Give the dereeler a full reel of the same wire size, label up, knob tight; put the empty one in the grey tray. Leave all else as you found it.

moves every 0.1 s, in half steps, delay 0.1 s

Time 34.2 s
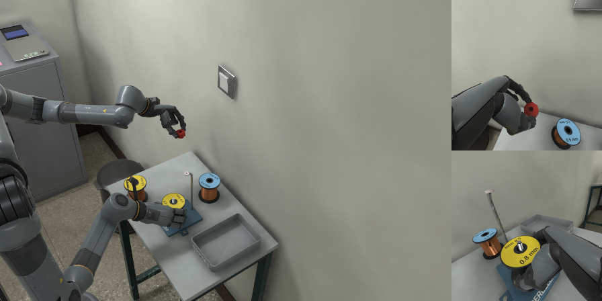C543 R469785482530568567591500459056t517511624i527582625m506584625r484583621e411745374 L470742536551581471462491408014t517474623i525432625m506455563r486457556e348727537

Rt500510500m500489500r501493500
Rt500501500i500497500m500502500r500498500
Rt500506499i499487499m500503500
Rt501513497i499483498m500500499
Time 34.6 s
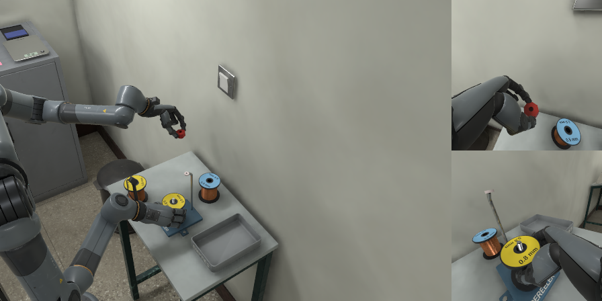C543 R469785482530568567591500459040t517520624i527581625m506572625r485572621e411745374 L470742535551581471462491408014t517474623i525432625m506455563r486457556e348727537

Rt501514497i499489499m500498499
R499494502t501520495i499489498m500493498r500498500
R499488502i499490499r500495500
R499472502
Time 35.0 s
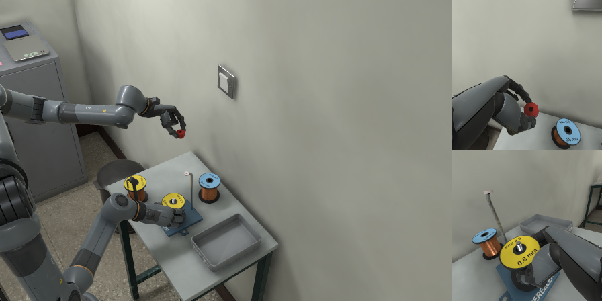C543 R469784482530568567591500459034t517521623i526572624m506572624r485572621e411745374 L470742535551581471462491408014t517474623i525432625m506455563r486457556e348727537

R499452502t503519496m500497500
R499436502498500499500e507498500
R501428503e510498502
R501426503e509498504
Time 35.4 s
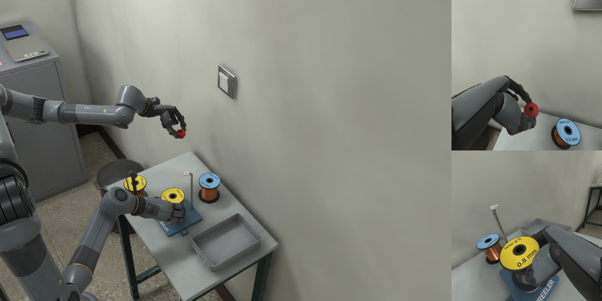C543 R468776482529568567591501459033t516521624i526571624m506571624r486568621e411745373 L470742535551581471462491408014t517474623i525432625m506455563r486457556e348727537

R500432500t503516497i500493499m500498500e508500506
R501446498t503514497i500494499m500499500e507500505
R501466498t503516496i500493499m500498499e504500505
R500484500t503518495i499492498e502500504
